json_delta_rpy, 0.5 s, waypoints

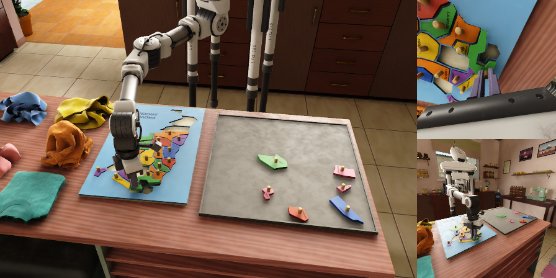R 927 44 825, 0 0 -100, 64 77 0, 9. Base. Camera 1524 566 1631, -70 -32 -64, -41 91 1

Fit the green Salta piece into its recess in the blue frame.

{"arm": {"position": {"x": 0.8, "y": -1.8, "z": -4.0}, "rotation": {"roll": 0.2, "pitch": 0.0, "yaw": 0.3}, "grip": 0.00}, "base": {"forward": -0.4, "left": -0.4, "turn_left": 0.0}}
